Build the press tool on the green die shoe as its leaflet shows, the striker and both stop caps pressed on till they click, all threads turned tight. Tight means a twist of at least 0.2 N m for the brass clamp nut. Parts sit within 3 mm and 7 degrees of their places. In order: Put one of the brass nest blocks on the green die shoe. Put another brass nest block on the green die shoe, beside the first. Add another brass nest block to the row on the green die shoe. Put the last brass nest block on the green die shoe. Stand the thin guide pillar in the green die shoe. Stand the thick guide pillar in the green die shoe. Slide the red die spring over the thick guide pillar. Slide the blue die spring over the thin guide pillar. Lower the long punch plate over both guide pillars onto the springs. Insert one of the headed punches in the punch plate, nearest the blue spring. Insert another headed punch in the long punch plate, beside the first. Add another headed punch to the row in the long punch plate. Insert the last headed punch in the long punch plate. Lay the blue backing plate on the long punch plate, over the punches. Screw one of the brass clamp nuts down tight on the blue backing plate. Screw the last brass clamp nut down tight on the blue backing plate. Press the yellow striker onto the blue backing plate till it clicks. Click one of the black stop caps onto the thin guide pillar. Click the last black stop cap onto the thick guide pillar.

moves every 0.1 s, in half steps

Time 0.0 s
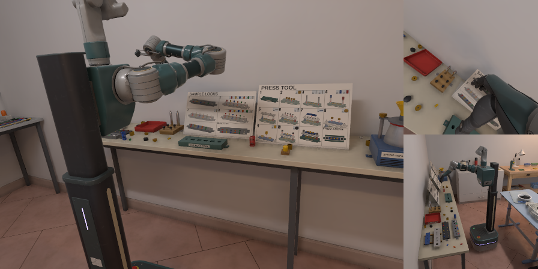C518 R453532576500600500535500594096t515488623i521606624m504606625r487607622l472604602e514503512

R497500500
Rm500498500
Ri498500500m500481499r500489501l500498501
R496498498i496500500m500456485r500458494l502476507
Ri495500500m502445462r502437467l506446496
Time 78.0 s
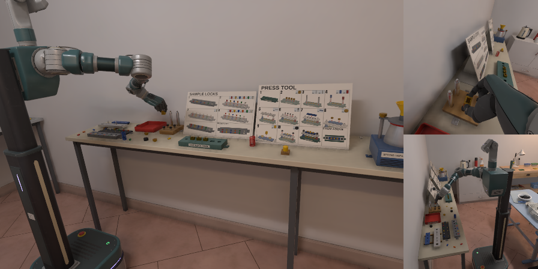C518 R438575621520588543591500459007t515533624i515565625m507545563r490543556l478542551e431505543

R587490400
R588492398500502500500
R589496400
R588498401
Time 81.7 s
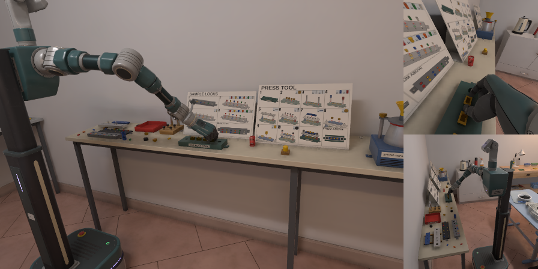C518 R508600546521587544589501455007t516533624i516565624m507545563r490543556l478542551e430501496

R497504500
R497498500
hold
R497498500
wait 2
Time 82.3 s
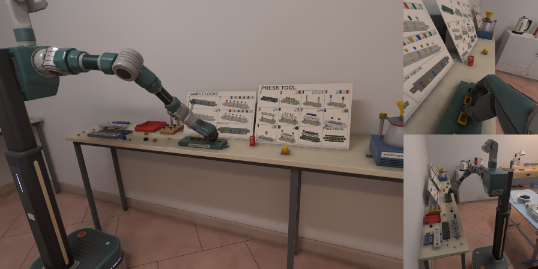C518 R508600546521587544589501455007t516533624i516565624m507545563r490543556l478542551e430501496

hold
Rt501508497i500493498
Rt500503499i500497499
Rt500499500i500501500
Rt500499500
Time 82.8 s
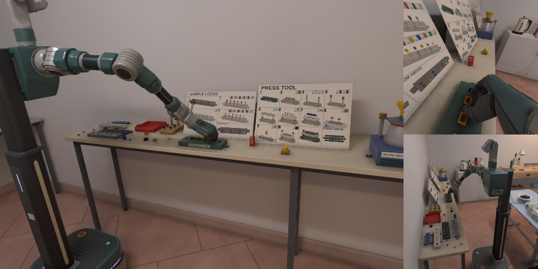C518 R508600546521587544589501455009t516532624i516566624m507545563r490543556l478542551e430501496

Rt500498500i500502500
Rt500497500i500502500
Rt500493500i500505500m500500501r500500501l500500501
Rt499485501i500508501m500499505r500500503l501498503
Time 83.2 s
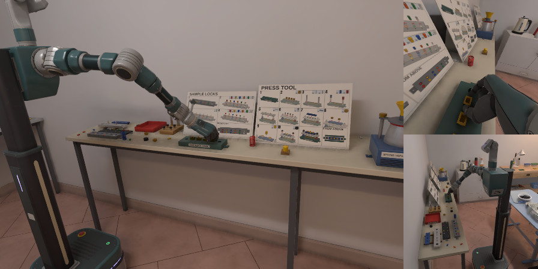C518 R508600546521587544589501455012t516530623i516570624m507545563r490543556l478542551e430501495

Rt499484501i500506501m500498507r500499504l501497504
Rt498483501i500502501m500499507r500498507l500499504
Rt497484500m500500506r500499504l500499502
Rt496484500i499500500r500501503l500500502
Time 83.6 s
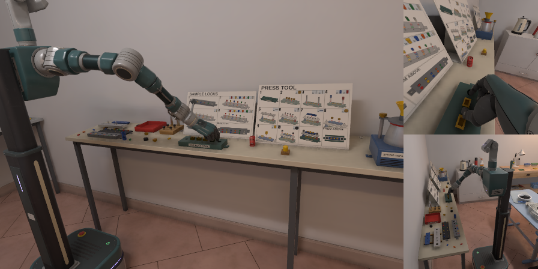C518 R508599545522587544589501454019t517524623i516574626m507543572r490541563l478540556e430500495

Rt496483500m500500503r500500502
Rr500499503l501500502
Rt495482501
R488500507l500500502
R488498507t494481501l500500502
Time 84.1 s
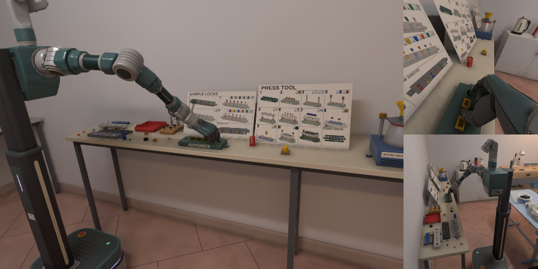C518 R509599545522587544589501454021t517523623i515574625m507543574r490540566l479539558e430500495

R488484507498498501500t494481501
R488468507495498504500t494481501
R492460509480498510500t495481500
R496464511462500517500
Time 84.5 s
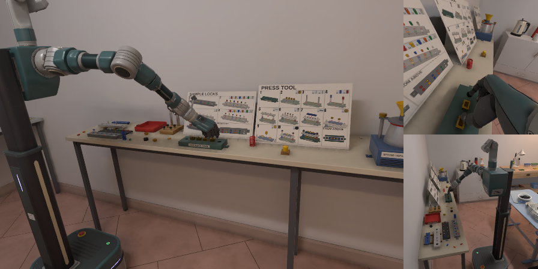C518 R508595545520589542589501454029t513515625i515575625m507543574r490540566l478539560e430498493

R500470510452500523500t501503500
R502478509451500525500t504513500
R501482507458500520500t504514500
R498486504468500515500t503509500
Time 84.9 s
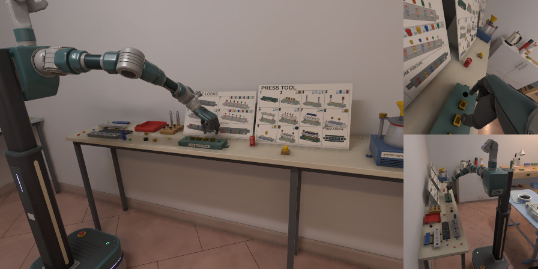C518 R508591546505599512589501454031t513513624i515575625m507543574r490540566l478539560e432500501

R497490500482500509500
R498494497491500505500
hold
hold
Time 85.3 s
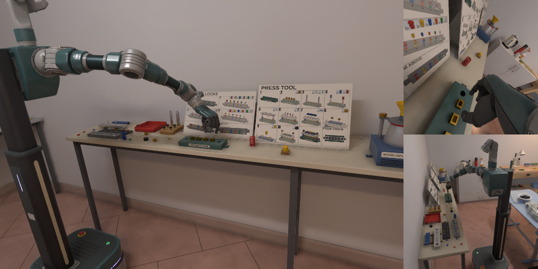C518 R508589546500600500589501455025t515519624i515575625m507543574r490540566l478539560e433500504

hold
Rt500498500i501504500m499500503
Rt500489502i502512502m499503519
Rt500478501i505522501m498524542
Rt500473498i507525498m499547544
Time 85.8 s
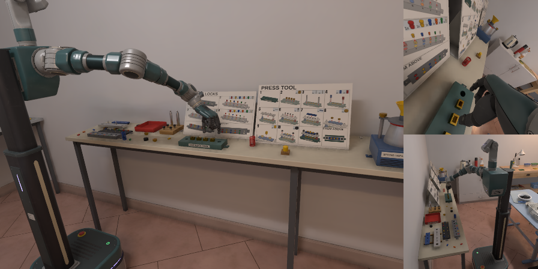C518 R508589546500600500589500455055t515503626i518592627m505554607r490540566l478539560e433500504

Rt500480497i506518497m501558530
Ri504510497m502534510
Ri502504499m501521501
Ri501501500
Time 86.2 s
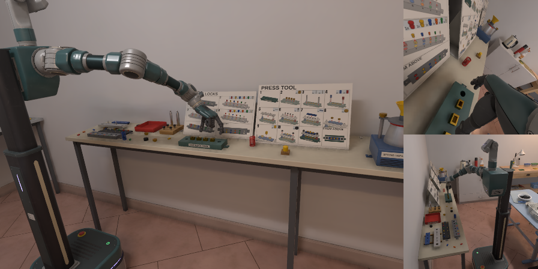C518 R508589546500600500589500455096t515488623i523606624m506603626r490540566l478539560e433500504

hold
hold
R483494491500494500500t500506501i500498501m500498500
R466490486500486500500t500512501i500493501m500492500
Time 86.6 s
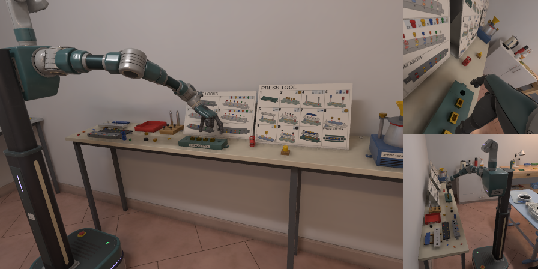C518 R506589545500600500590500457096t515491624i523605625m506605625r490540566l478539560e433500503

R443480499502474499500t500515501i500489501m500488500
R424470526502466499500t500513500i500487500m500488500
R413464558500456500500t500512500i500489500m500488500
R410462580498450501500t500513500i500489500m500488500
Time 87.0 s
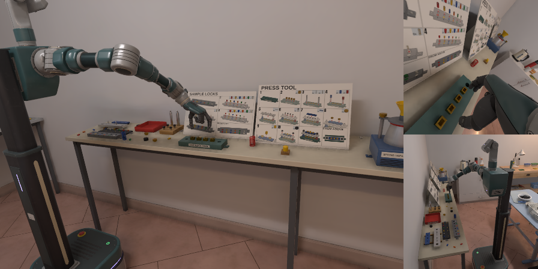C518 R491583552501600500598499481066t515508624i523589625m506589625r490540566l478539560e430496492

R412462592498446501500i500488500m500488500
R414462595501444502500t500507500i500488500m500488500
R418464597501442502500i500495500m500495500
R422464599501442502500t500502500i500495500m501495500
